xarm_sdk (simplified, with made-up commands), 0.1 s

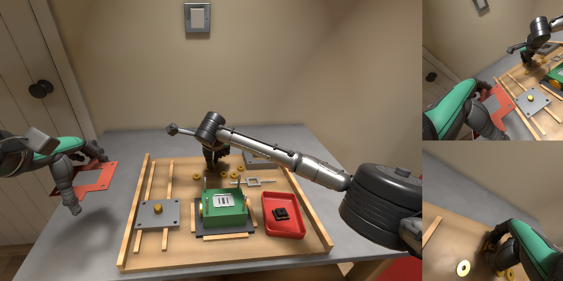R 659 -59 39, 0 0 -100, 96 -29 0, 22, tips 15 28 124, 24 64 125, 6 66 126, -10 40 61, -21 40 55. L 466 201 178, 9 -21 -97, -99 12 -11, 96, tips 16 16 121, 21 -100 126, 5 -114 123, -12 -113 119, -28 -100 105. Base. Camera 152 -8 483, 82 -8 -57, -9 -100 1
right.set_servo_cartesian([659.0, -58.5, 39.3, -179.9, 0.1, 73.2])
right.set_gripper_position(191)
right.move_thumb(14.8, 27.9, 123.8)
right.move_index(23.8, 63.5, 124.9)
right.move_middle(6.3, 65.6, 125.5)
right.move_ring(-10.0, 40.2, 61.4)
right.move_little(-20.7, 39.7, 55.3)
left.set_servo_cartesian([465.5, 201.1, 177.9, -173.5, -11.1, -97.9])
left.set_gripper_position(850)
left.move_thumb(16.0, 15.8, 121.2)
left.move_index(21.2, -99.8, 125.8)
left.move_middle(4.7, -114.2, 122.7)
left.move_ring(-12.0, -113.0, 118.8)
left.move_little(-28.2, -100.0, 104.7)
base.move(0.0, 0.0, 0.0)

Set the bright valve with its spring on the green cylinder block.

right.set_servo_cartesian([658.9, -58.6, 38.8, -179.8, 0.1, 73.2])
right.set_gripper_position(64)
right.move_thumb(15.8, 38.9, 121.0)
right.move_index(23.4, 58.9, 123.8)
right.move_middle(6.0, 57.7, 122.6)
right.move_ring(-10.0, 40.2, 58.4)
right.move_little(-20.7, 39.7, 53.3)
left.set_servo_cartesian([465.6, 201.0, 178.0, -173.5, -11.1, -97.9])
left.set_gripper_position(822)
left.move_thumb(12.6, 6.6, 123.3)
left.move_index(21.2, -95.6, 126.8)
left.move_middle(5.6, -104.2, 124.7)
left.move_ring(-11.8, -103.6, 121.5)
left.move_little(-28.2, -100.1, 104.8)
base.move(-0.1, 0.0, 0.0)
